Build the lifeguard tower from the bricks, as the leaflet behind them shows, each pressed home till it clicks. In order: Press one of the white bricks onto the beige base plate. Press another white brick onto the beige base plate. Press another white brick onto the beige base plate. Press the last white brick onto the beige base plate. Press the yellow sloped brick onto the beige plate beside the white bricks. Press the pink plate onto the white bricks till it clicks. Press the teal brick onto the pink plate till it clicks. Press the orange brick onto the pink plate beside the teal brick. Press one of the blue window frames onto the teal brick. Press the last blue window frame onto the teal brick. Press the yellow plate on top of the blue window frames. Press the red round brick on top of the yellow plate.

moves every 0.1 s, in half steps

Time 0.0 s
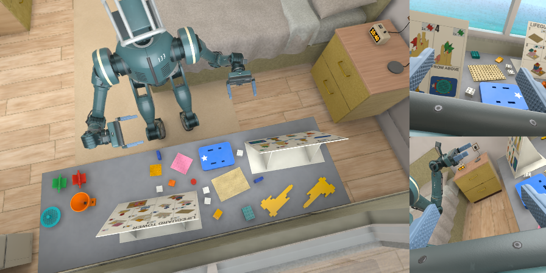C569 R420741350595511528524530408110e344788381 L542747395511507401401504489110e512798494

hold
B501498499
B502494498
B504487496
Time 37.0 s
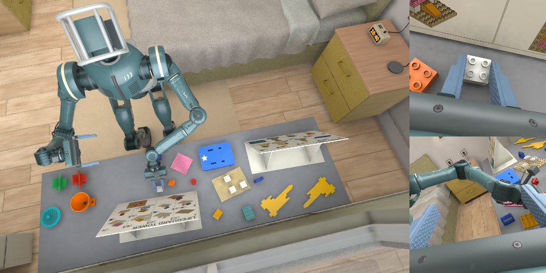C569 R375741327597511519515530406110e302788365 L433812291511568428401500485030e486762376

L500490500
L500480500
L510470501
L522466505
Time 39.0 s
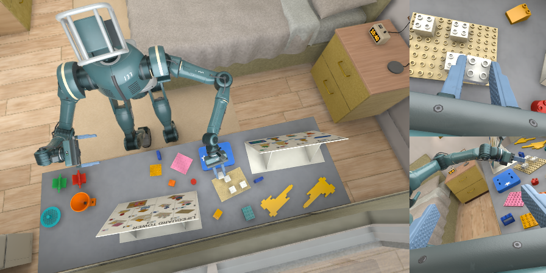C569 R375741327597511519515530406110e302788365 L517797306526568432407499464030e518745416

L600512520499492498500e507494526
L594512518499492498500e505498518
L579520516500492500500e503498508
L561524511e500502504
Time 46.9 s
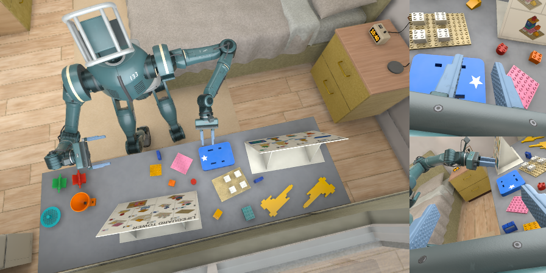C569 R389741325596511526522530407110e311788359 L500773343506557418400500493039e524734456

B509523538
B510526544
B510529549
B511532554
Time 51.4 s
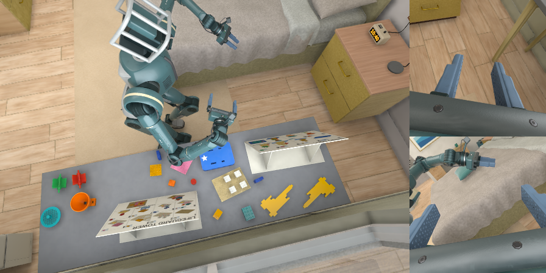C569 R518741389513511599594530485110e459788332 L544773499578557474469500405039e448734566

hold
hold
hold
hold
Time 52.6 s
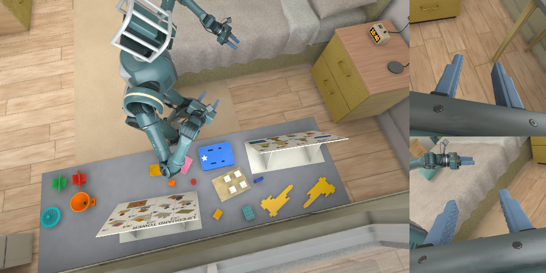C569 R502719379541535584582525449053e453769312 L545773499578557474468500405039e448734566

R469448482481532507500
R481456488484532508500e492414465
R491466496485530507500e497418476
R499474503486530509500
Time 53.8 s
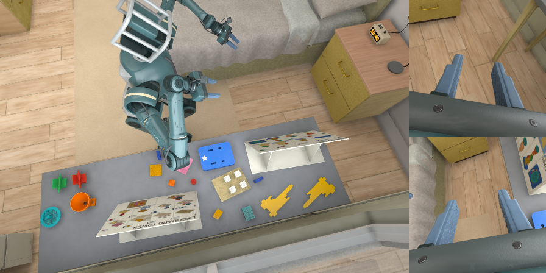C569 R509711383574562525520516403053e467726311 L545773499578557474469500405039e448734566

R533526481496534509500e493466500
R534532467496536509500e488476496
R533538455496536509500e480482491
R533542444498536508500e478496488
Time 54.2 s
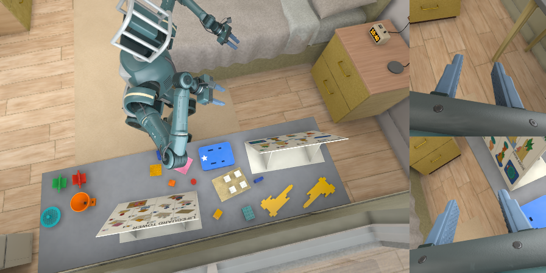C569 R517718375574568504492514401053e465720310 L545773499578557474468500405039e448734566

R532548430498536508500e478514483
R531554421499536510500e477524482
R529558415499534510500
R524560411500534507500
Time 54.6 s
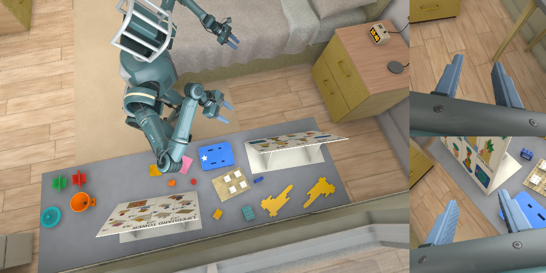C569 R523730357567573485465512407053e460724307 L545773499578557474468500405039e448734566

R519560410500536507500
R513562409500536507500
R507562410502536506500
R500562410502536506500
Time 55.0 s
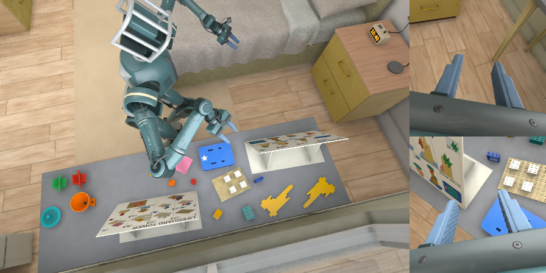C569 R526744338557576468441511420053e452731303 L545773499578557474468500405039e448734566

R493564410502538506500
R487566411500538504500
R479564414500536504500
R475562416502536503500
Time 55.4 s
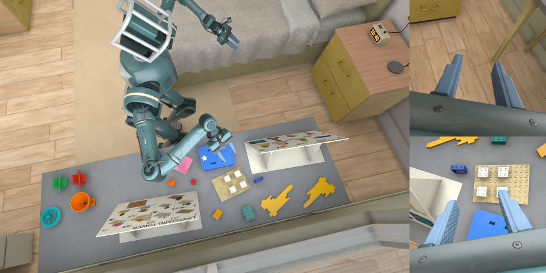C569 R523756321545578456423509437053e443735300 L545773499578557474468500405039e448734566

R475562419501536502500
R475560423499536503500
R478554428500536504500
R482550434502538503500
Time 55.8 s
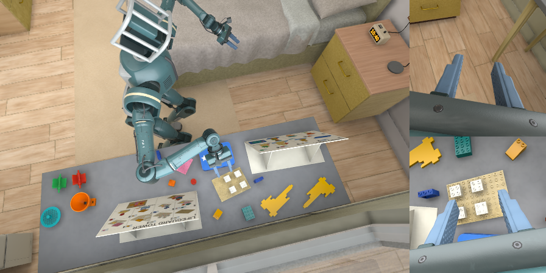C569 R517770302527580446407507463053e436737298 L545773499578557474468500405039e448734566

R484548434501538502500
R486548438499536503500
R487546442499536503500e510502501
R488542444501538502500
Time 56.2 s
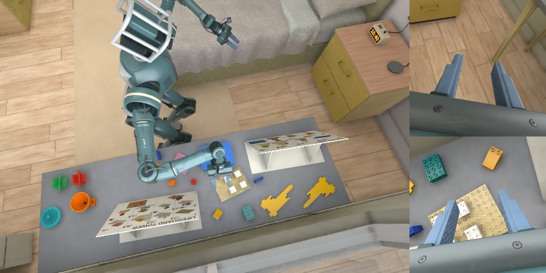C569 R515780290512580441401505487053e437738299 L545773499578557474468500405039e448734566

R492538446501538502500
R493540448499536503500
R494540449499536503500
R492538450501536502500
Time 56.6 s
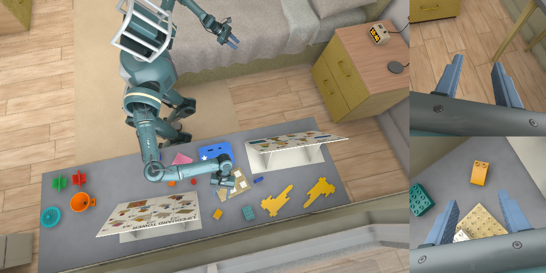C569 R513788278494580441401504516053e442740300 L545773499578557474468500405039e448734566

R493538452501536502500
R495538451501536502500
R495538451501536502500
R494536454501534502500
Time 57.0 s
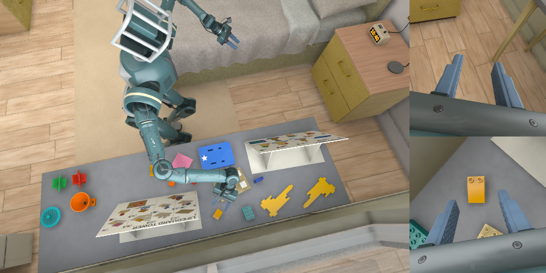C569 R511798266475581447411501545053e450744303 L545773499578557474468500405039e448734566

R495528463501528502500
R498522471501522502500
R499516479500514500500
R499510487500508500500
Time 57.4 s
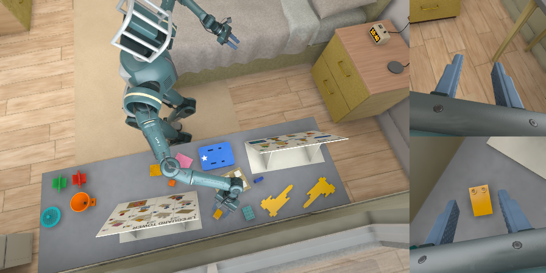C569 R511802261466581452418500558053e457747306 L545773499578557474469500405039e448734566

R498504494498504501500
hold
R500500500500500500500
hold
R499502498
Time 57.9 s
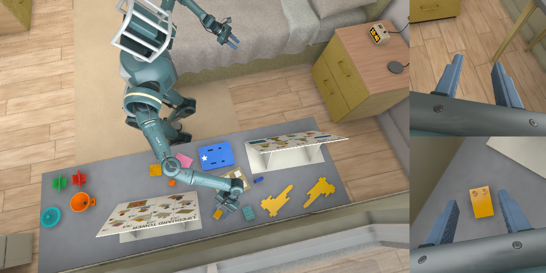C569 R510803260465581453419500559053e458747307 L545773499578557474468500405039e448734566

R496512493
R491526489
R490536492
R495538496
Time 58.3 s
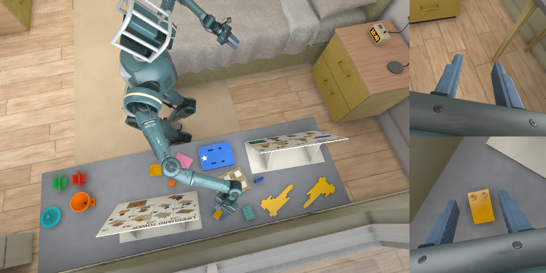C569 R509807259465581453419500559053e458749307 L545773499578557474468500405039e448734566

R499532498
R500524500
R500512500
hold
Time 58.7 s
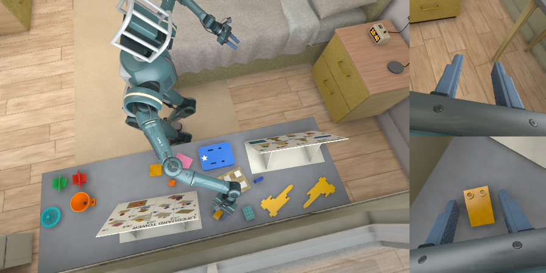C569 R509813258466581452419500559053e459751308 L545773499578557474468500405039e448734566

hold
R500500500500500500464
hold
hold
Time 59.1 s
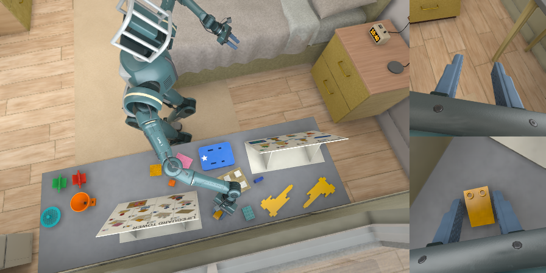C569 R509813258466581452419500559035e459751308 L545773499578557474468500405039e448734566

hold
hold
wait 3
R500490500
R500478500
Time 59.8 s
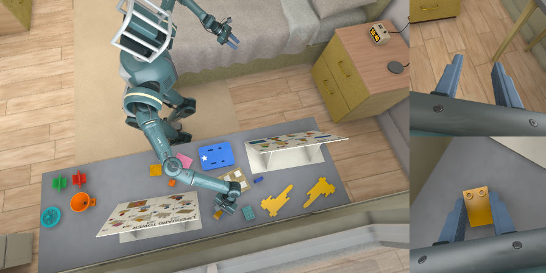C569 R509813258465581452419500559030e459750307 L545773499578557474468500405039e448734566

R498468501500496500500
R502468503500490500500
R504476507500482500500
R505484508500474500500
